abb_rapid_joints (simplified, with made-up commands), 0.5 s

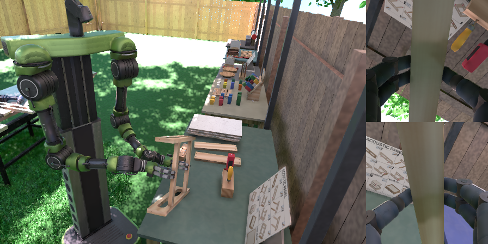R joints -33 -1 101 45 -38 21, 574 130 1106, 92 40 0, 36 -81 46, 31, tips 0 -23 144, 12 25 145, -12 25 146. L joints -7 -22 99 -77 -65 28, 482 341 987, 92 40 0, -36 82 -45, 31, tips 0 23 143, 12 -25 146, -12 -24 146. Torso joints 752. Base. Camera 1206 -550 1867, -58 67 -46, 73 68 6
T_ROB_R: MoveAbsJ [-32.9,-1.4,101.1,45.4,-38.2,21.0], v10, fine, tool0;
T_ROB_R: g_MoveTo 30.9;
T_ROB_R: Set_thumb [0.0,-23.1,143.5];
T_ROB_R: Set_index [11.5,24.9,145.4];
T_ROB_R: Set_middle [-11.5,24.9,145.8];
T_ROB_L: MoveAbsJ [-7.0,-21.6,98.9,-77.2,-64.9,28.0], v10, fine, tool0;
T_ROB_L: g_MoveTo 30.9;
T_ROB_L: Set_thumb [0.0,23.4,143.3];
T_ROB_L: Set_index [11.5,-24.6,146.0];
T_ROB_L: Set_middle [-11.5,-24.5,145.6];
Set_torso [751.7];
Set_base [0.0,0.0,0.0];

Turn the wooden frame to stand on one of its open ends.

T_ROB_R: MoveAbsJ [-43.6,5.6,108.0,1.0,-52.1,48.2], v400, fine, tool0;
T_ROB_R: g_MoveTo 16.3;
T_ROB_R: Set_thumb [0.0,15.2,121.0];
T_ROB_R: Set_index [11.5,-9.3,130.5];
T_ROB_R: Set_middle [-11.5,-9.4,130.6];
T_ROB_L: MoveAbsJ [0.4,-18.7,99.1,-59.6,-45.4,25.3], v150, fine, tool0;
T_ROB_L: g_MoveTo 16.3;
T_ROB_L: Set_thumb [0.0,-15.3,121.6];
T_ROB_L: Set_index [11.5,10.4,130.0];
T_ROB_L: Set_middle [-11.5,9.5,130.6];
